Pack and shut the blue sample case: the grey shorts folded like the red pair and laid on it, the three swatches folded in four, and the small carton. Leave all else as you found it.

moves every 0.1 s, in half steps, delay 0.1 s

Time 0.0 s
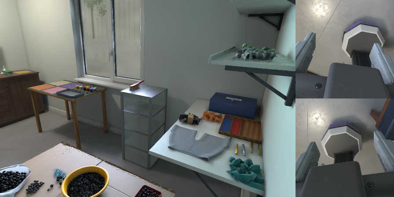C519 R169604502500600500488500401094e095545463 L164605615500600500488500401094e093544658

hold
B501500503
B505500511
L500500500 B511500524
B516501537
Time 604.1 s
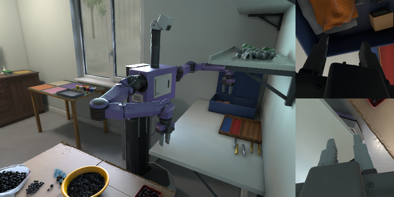C519 R526643462500600499413500451030e444585445 L679617627504600504553501415054e600565660

L471464537515532494497
L471464539515532494500
L471464539515530494497
L471462539515530494500
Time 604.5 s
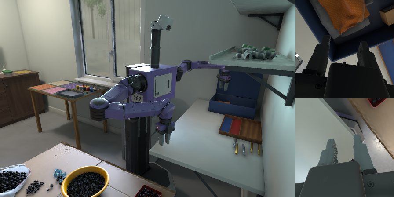C519 R527643461500600499413500451030e444585445 L673610634510599511535507407048e592563665

L473464537515530494500
L473462539514532492500
L474466534513530494500
L480476526509520495500
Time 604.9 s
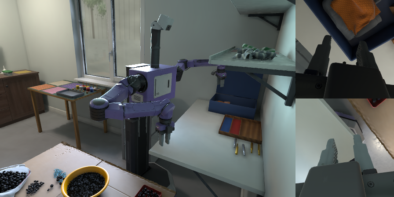C519 R527643461500600499413500451030e444585445 L668603641517597517517514403045e584562668

L491488511504510499497
L499498502
hold
hold
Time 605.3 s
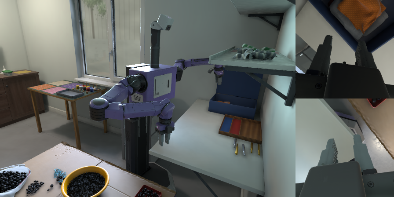C519 R526643462500600499413500451030e444585445 L666600644521596519509518402042e580562669

hold
hold
L502478516508510498500
L508456529513520496497
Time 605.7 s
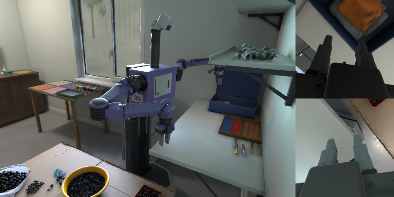C519 R526643462500600499413500451030e444585445 L666600644521596519509517402042e580562669

L510436543519530495500
L510434543519530495500
L510434545519532495500
L512436542519530495496
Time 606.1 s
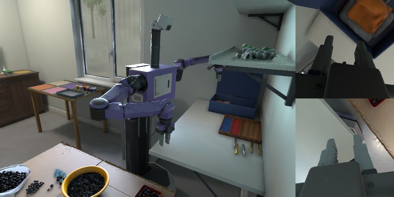C519 R526643461500600499413500451030e444585445 L667591650526593524495527404039e579562670

L512436542519532495500
L512436542519530495500
L510434543519530495500
L512436542519528493497
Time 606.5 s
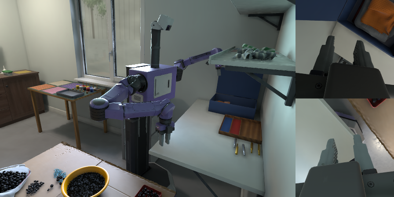C519 R527643461500600499413500451030e444585445 L669581657533590528480536409035e579564670

L523446546517520493500
L537458552514510492500
L548466555512502492500
L553468556512500490500
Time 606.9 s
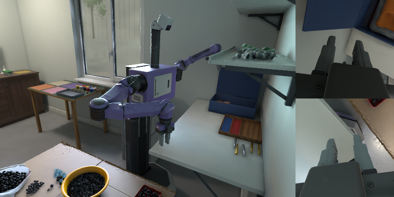C519 R526643461500600499413500451030e444585445 L673570666541585533468547418032e581565669

L551468556512500490500
L546468554512500490500
L531478537
hold
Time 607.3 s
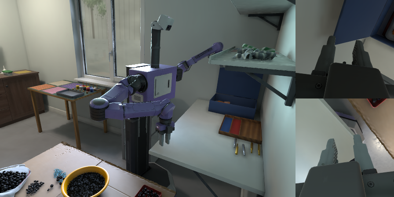C519 R527643461500600499413500451030e444585445 L680565675545581538469554421032e588566667

hold
hold
hold
L508510506
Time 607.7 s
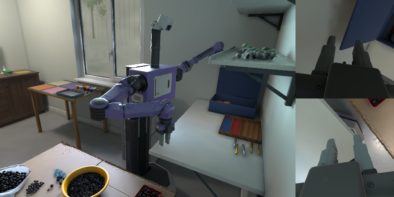C519 R527643461500600499413500451030e444585445 L683563678546579540470556423032e589566666

L516524512
L521534515
L521536515
L519534517
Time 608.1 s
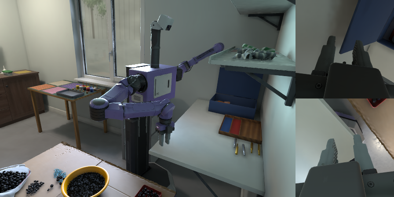C519 R526643461500600499413500451030e444585445 L685565679546579540470556423032e589567666

L517532516
L511522511
hold
hold
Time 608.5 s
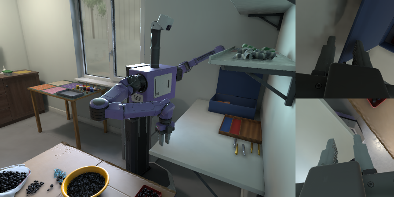C519 R527643461500600499413500451030e444585445 L689572682546579540471556423032e589568666

hold
L499508496500500500495
L498516494
L495516491502502499500
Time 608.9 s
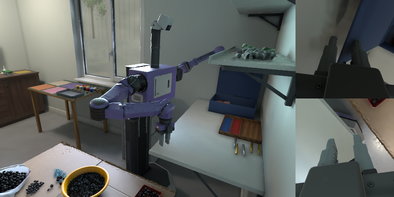C519 R526643461500600499413500451030e444585445 L689573682546579540471556423027e589568667

L492508486
L489502482
L489500482500502500500
L489500482
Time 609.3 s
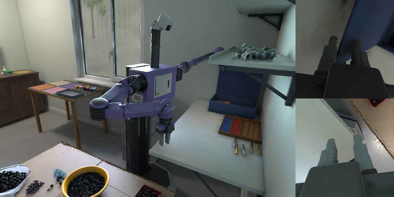C519 R526643461500600499413500451030e444585445 L687574680547578540470557424027e587568668

L489502482500504500500
L488502480
L488502480
L485502477502502499500
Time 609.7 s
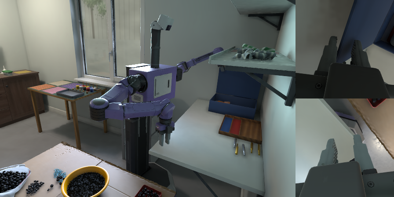C519 R526643461500600499413500451030e444585445 L685575677548578539469557424027e585568668

L485504475502504499500
L482506472504504499500
L482504474
L488502480502502499500
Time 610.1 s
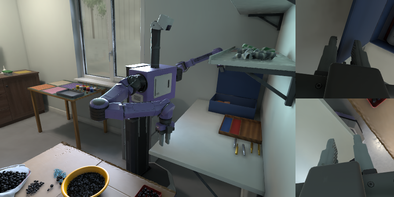C519 R527643461500600499413500451030e444585445 L683575672549577540468559426027e582568669

hold
hold
hold
hold
hold
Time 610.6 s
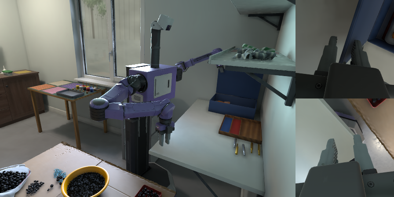C519 R527643461500600499413500451030e444585445 L682575670550577540467559426027e581568670

L485504477502502499500
L471510454506504500500
L459520433509506502500
L457526427512506505504
L461534426514504506500
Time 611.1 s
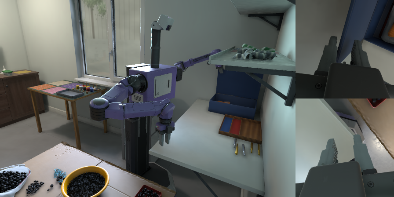C519 R527643462500600499413500451030e444585445 L678577664550576541466561429027e578567670

L466538429517500508500
L468546430517494510500
L471552431518492512505
L474560435518488512500
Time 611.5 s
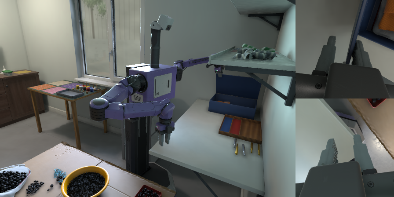C519 R526643462500600499413500451030e444585445 L671583651548574548463566435031e578564670

L475564439516488512500
L474572443513486511500
L473576447511486509500
L473582454510486506500
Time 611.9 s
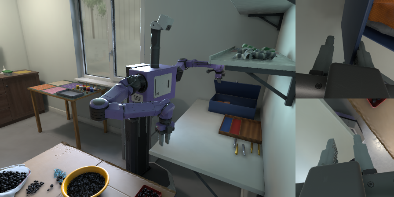C519 R526643461500600499413500451030e444585445 L667594640539571559463570439036e586560667

L474584459507488502500
L478586465506490498500
L482580472503492497500
L488566480503496497500
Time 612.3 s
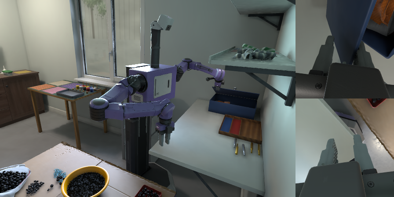C519 R526643461500600499413500451030e444585445 L662609632533569565466573440036e594560663

L492550488503498497500
L494538493503500497500
L495534495503500497500
L497530497503500497500
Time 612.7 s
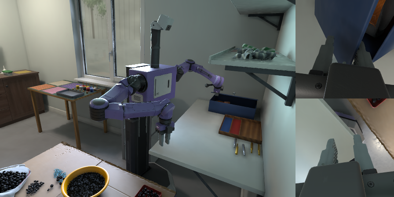C519 R526643461500600499413500451030e444585445 L660620629532566567469575442036e599562661

L497528497
L499524498501500498500
L499522498501500498500
L500516500
